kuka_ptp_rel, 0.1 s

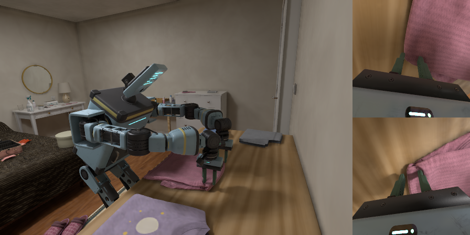R joints 121 14 -94 57 -88 86 -47, 648 -117 824, -2 0 -100, -100 0 2, 34. L joints 122 12 -96 54 94 -87 -48, 653 113 828, -3 1 -100, -100 -1 3, 34. Torso joints 332. Base. Camera 876 -912 1333, -43 87 -24, 90 43 -4

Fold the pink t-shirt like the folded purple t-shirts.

R: PTP_REL {A1 0.79, A2 1.11, A3 0.23, A4 2.42, A5 -0.16, A6 0.11, A7 1.24}
L: PTP_REL {A1 0.80, A2 1.33, A3 0.25, A4 3.14, A5 -0.39, A6 -0.15, A7 1.83}
